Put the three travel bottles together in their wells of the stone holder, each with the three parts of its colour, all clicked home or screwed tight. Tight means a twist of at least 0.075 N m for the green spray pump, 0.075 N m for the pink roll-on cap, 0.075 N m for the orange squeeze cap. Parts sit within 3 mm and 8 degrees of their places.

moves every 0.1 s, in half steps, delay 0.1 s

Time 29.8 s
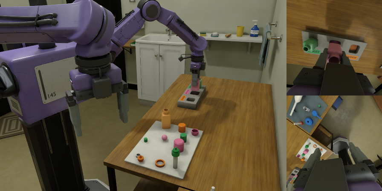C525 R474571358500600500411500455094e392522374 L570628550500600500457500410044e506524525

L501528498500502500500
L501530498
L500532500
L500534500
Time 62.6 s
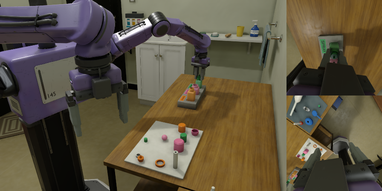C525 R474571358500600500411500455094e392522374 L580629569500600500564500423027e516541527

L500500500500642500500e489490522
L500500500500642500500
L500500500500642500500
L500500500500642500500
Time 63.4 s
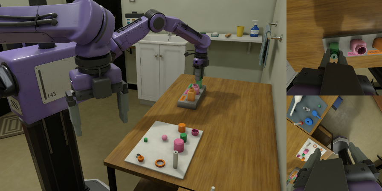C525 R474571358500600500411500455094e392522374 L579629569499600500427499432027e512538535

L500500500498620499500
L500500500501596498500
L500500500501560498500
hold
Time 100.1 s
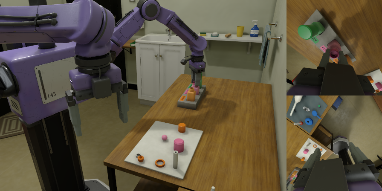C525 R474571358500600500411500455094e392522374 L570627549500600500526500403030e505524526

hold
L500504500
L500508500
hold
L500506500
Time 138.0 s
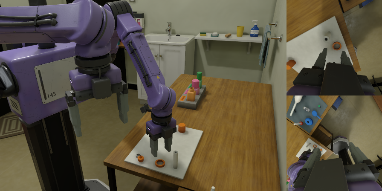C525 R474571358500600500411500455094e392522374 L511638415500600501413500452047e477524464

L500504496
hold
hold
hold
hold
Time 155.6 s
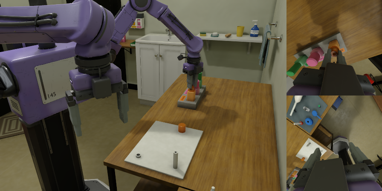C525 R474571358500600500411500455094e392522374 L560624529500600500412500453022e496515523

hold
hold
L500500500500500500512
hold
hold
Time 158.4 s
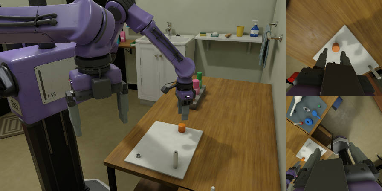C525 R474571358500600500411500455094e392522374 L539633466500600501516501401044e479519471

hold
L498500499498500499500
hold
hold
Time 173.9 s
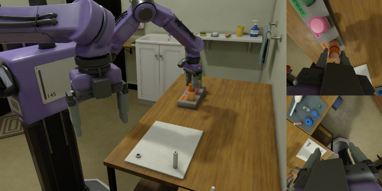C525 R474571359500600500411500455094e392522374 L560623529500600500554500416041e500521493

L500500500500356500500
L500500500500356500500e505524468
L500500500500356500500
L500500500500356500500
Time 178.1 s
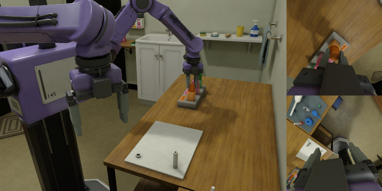C525 R474571359500600500411500455094e392522374 L560624529500600501400500497031e497515516

L498500499499564502500
L497500501499546502500
hold
L498500499
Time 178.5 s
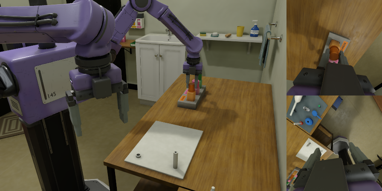C525 R474571359500600500411500455094e392522374 L560624529500600500404500529031e496514521

hold
hold
L498500499500502500511
hold
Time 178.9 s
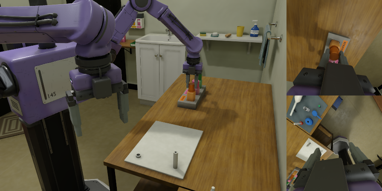C525 R474571359500600500411500455094e392522374 L560624529500600500406500533031e496514522

hold
hold
hold
hold
L500486500
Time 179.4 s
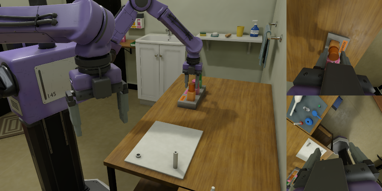C525 R474571358500600500411500455094e392522374 L560624529500600500406500534042e496514522

L500472500e488488493
L498456499e480482490
L494448499500500500518e475478480
L476444497e462472466
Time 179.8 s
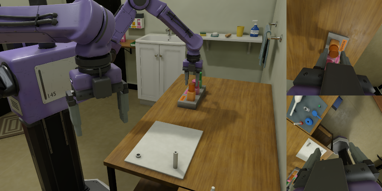C525 R474571359500600500411500455094e392522374 L560619529500600500406500534042e495513521

L455442494e449464449
L429440490e432458431
L414440488e422460421
L423452489e430472426
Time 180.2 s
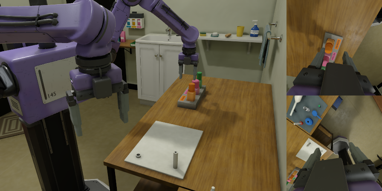C525 R474571359500600500411500455094e392522374 L550608527500600500406500534060e483505510

L440470492e450484440
L465486496e474494461
Le491500480
hold
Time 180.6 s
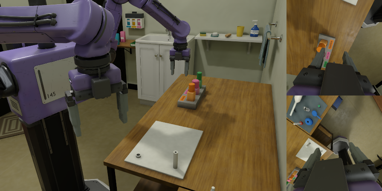C525 R474571358500600500411500455094e392522374 L543604526501600500406500534060e477503503

hold
hold
hold
hold
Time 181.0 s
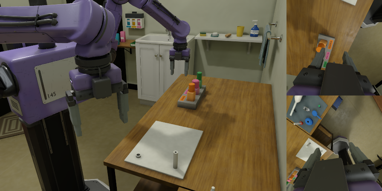C525 R474571358500600500411500455094e392522374 L543604526500600500406500534060e477503502

hold
hold
hold
hold
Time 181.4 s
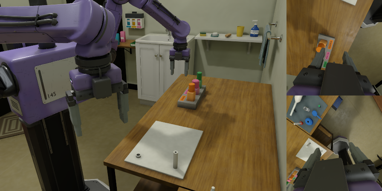C525 R474571358500600500411500455094e392522374 L543605526500600500406500534060e477503502

done
